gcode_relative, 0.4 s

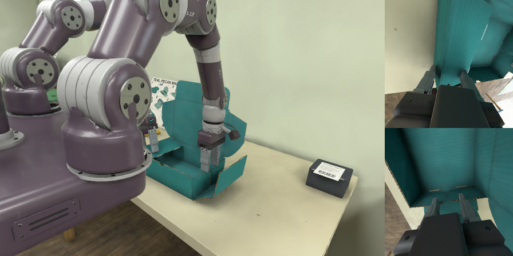R 462 -92 90, 1 -1 -100, 100 10 1, 49. L 396 153 81, -5 -36 -93, 5 -93 36, 60. Base. Camera -113 -510 451, 71 63 -32, 67 -74 5

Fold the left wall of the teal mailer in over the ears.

T1 G91 G1 X0.0 Y0.0 Z0.0 A0.0 B0.0 C0.0 S50.5
T2 G91 G1 X1.2 Y1.1 Z-27.7 A13.6 B8.9 C-0.8 S42.5
